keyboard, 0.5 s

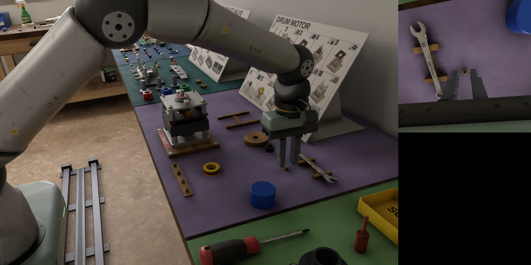R 174 413 635, 0 100 0, -97 0 -23, 20. Camera 442, -3 46 89, 100 7 0

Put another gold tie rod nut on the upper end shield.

> f15 q3 x20
